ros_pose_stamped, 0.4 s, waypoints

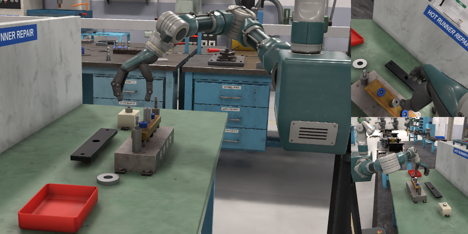R 500 -117 170, -1 8 -100, 98 20 0, 61, tips 15 9 124, 21 85 125, 4 85 125, -13 86 121, -28 88 109. Base. Camera 172 1201 450, 15 -96 -24, -99 -16 2
pose: {position: {x: 0.5003, y: -0.1172, z: 0.1704}, orientation: {x: -0.631, y: -0.775, z: -0.028, w: 0.031}}
gripper: {position: 0.0611}
thumb: {thumb_x: 0.0151, thumb_y: 0.0089, thumb_z: 0.1244}
index: {index_x: 0.0208, index_y: 0.0850, index_z: 0.1254}
middle: {middle_x: 0.0037, middle_y: 0.0850, middle_z: 0.1250}
ring: {ring_x: -0.0128, ring_y: 0.0861, ring_z: 0.1212}
little: {little_x: -0.0276, little_y: 0.0877, little_z: 0.1094}
base: {forward: 0.0000, left: 0.0000, turn_left: 0.000}

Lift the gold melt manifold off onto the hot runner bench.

pose: {position: {x: 0.4635, y: -0.1155, z: 0.1372}, orientation: {x: -0.633, y: -0.773, z: -0.025, w: 0.030}}
gripper: {position: 0.0619}
thumb: {thumb_x: 0.0149, thumb_y: 0.0083, thumb_z: 0.1243}
index: {index_x: 0.0207, index_y: 0.0852, index_z: 0.1254}
middle: {middle_x: 0.0037, middle_y: 0.0852, middle_z: 0.1250}
ring: {ring_x: -0.0129, ring_y: 0.0863, ring_z: 0.1212}
little: {little_x: -0.0278, little_y: 0.0885, little_z: 0.1096}
